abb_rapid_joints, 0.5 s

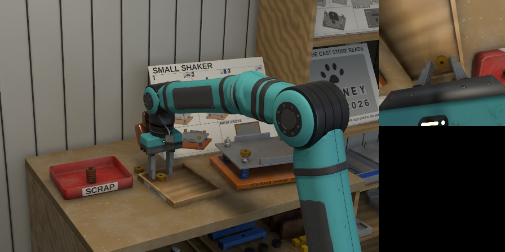R joints 10 15 93 0 72 4, 792 -119 31, 0 0 -100, 25 97 0, 43. Camera -315 905 762, 65 -67 -36, -71 -71 3
MoveAbsJ [9.8,14.8,92.7,0.3,72.0,4.4], vmax, fine, tool0;
g_MoveTo 43.5;

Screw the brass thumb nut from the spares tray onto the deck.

MoveAbsJ [9.9,15.0,93.5,0.5,71.0,4.2], vmax, fine, tool0;
g_MoveTo 3.5;
